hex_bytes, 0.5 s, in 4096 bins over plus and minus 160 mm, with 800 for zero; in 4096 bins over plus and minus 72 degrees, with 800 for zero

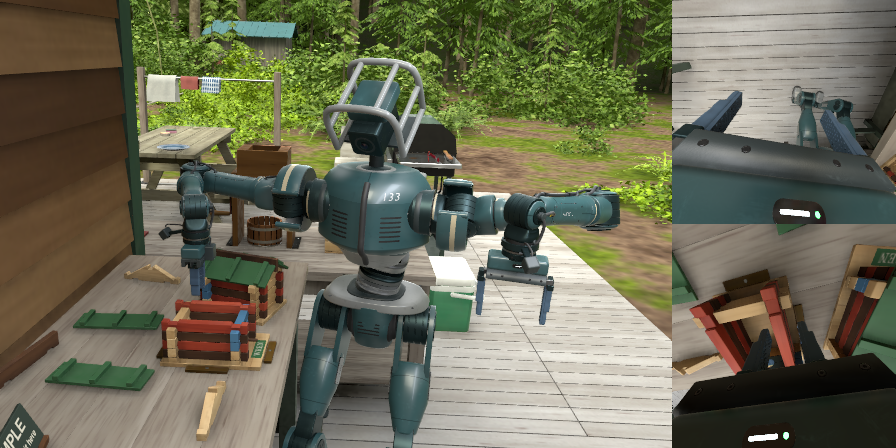R -326 580 1345, 1 100 -1, 4 0 100, 37. L 364 484 1047, 0 100 0, -96 0 28, 110. Base. Camera 722, 1 29 96, 100 -4 0

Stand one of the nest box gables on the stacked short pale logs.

D82AF08267F5803859A90800800800800800800000800800800
